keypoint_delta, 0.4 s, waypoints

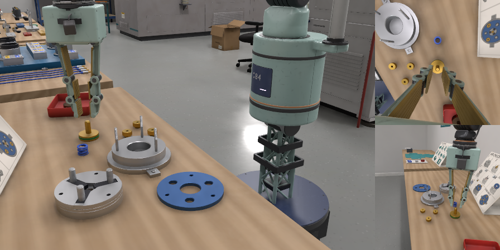R -255 296 866, 0 100 0, -100 0 4, 28. Camera 1231, 0 37 93, 100 1 0

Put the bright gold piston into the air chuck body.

R500538499500500500500500500
